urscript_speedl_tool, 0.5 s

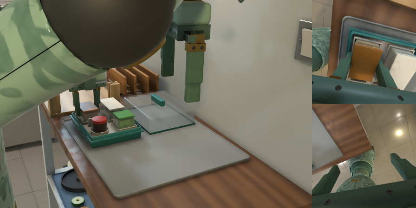R 37 181 544, 0 100 0, 26 0 -97, 110. L -201 442 1036, 1 100 -1, 88 0 48, 49. Base. Camera 503, 0 38 93, 100 -1 0

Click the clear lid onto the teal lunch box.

speedl(in_tool([0.000, 0.000, 0.000, 0.00, 0.00, 0.00]), a=5) # right
rq_move(0) # right
speedl(in_tool([-0.002, 0.002, -0.042, 0.00, 0.00, 0.00]), a=5) # left
rq_move(108) # left
set_base([0.000, 0.000, 0.000])
